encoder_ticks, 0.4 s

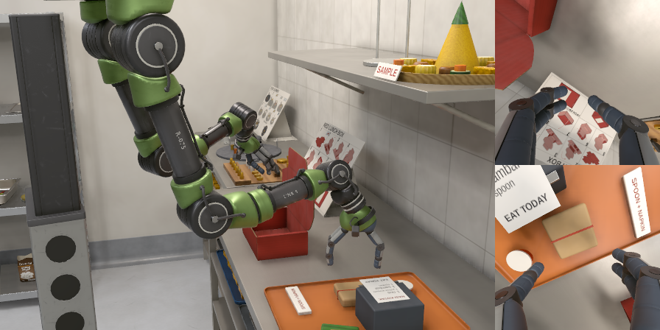R joints -5 10 91 -21 -71 -140, 579 -206 952, -3 6 -100, -84 53 6, 101, tips 0 -59 145, 12 59 147, -12 59 147. L joints 20 14 96 -23 -85 -83, 614 419 1031, 52 -11 -84, -27 92 -29, 30, tips 0 24 145, 12 -23 147, -12 -23 146. Torso joints 773. Base. Camera -153 -1305 1571, 36 89 -27, 92 -38 -3
1992,2162,3082,1809,1244,450,101,0,-59,145,12,59,147,-12,59,147,2275,2206,3140,1781,1077,1105,30,0,24,145,12,-23,147,-12,-23,146,773,0,0,2048

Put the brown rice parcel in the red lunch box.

2038,2105,3131,1902,1344,230,102,0,-60,145,12,59,147,-12,58,147,2275,2206,3139,1780,1078,1106,30,0,24,145,12,-22,146,-12,-23,146,773,0,0,2048
